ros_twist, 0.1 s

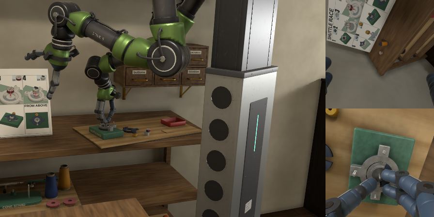R 535 -82 74, -4 6 -100, 1 100 6, 6, tips 0 -12 145, 12 11 147, -12 10 146. L 451 301 310, 77 0 -64, -64 0 -77, 126, tips 0 75 145, 12 -74 147, -12 -74 147. Base. Camera -605 1053 512, 58 -78 -23, -80 -60 5

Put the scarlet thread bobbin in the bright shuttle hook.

right_twist: {linear: {x: 0.001, y: 0.001, z: 0.005}, angular: {x: 0.00, y: 0.00, z: 0.00}}
right_gripper: {position: 0.009}
right_thumb: {thumb_x: 0.000, thumb_y: 0.000, thumb_z: 0.000}
right_index: {index_x: 0.000, index_y: 0.000, index_z: 0.000}
right_middle: {middle_x: 0.000, middle_y: 0.000, middle_z: 0.000}
left_twist: {linear: {x: 0.000, y: 0.000, z: 0.000}, angular: {x: 0.00, y: 0.00, z: 0.00}}
left_gripper: {position: 0.126}
left_thumb: {thumb_x: 0.000, thumb_y: 0.000, thumb_z: 0.000}
left_index: {index_x: 0.000, index_y: 0.000, index_z: 0.000}
left_middle: {middle_x: 0.000, middle_y: 0.000, middle_z: 0.000}
cmd_vel: {linear: {x: 0.000, y: 0.000}, angular: {z: 0.00}}
